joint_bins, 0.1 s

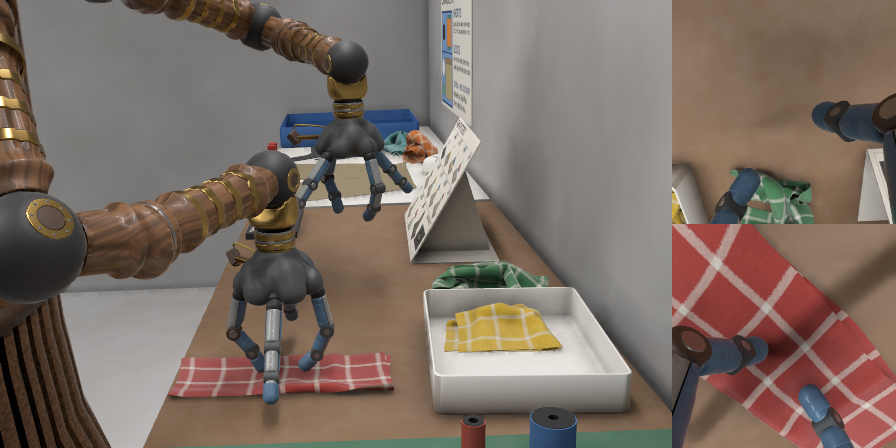R joints 66 48 -119 122 40 -92 66, 438 -149 26, 0 0 -100, 100 1 0, 45, tips 0 -32 179, 146 0 157, 0 32 179, -146 0 158. L joints 61 76 -108 122 68 -82 15, 540 247 164, 1 0 -100, -65 76 -1, 70, tips 0 45 179, 146 0 158, 0 -45 179, -146 0 157. Torso joints 459. Base. Camera 589 -1220 522, -6 97 -26, 100 5 -4

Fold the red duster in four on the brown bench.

128 128 127 127 127 129 128 59 128 128 128 128 128 128 128 128 128 128 128 128 128 128 128 128 128 128 128 92 128 128 128 128 128 128 128 128 128 128 128 128 128 128 128 128
